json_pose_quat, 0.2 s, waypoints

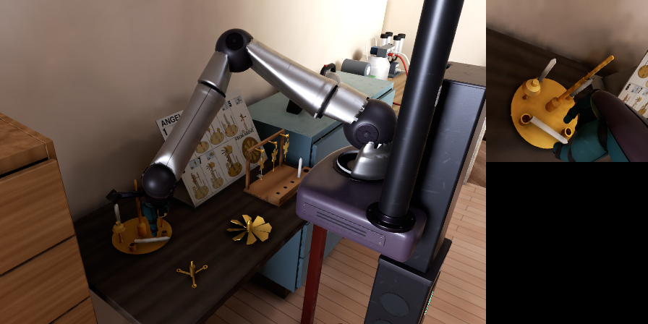R 502 284 73, 0 1 -100, 86 -52 0, 20, tips 15 23 125, 15 71 126, 7 44 74, -10 40 66, -22 39 60. Base. Camera -196 796 740, 53 -69 -49, -79 -62 2
{"arm": {"position": [0.502, 0.284, 0.073], "rotation": [0.004, -0.871, -0.491, -0.003], "gripper": 0.020, "thumb": [0.015, 0.023, 0.125], "index": [0.015, 0.071, 0.126], "middle": [0.007, 0.044, 0.074], "ring": [-0.010, 0.040, 0.066], "little": [-0.022, 0.039, 0.060]}, "base": [0.000, 0.000, 0.000]}

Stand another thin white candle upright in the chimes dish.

{"arm": {"position": [0.508, 0.274, 0.068], "rotation": [0.000, -0.867, -0.498, -0.001], "gripper": 0.019, "ring": [-0.010, 0.040, 0.067], "little": [-0.021, 0.039, 0.060]}}
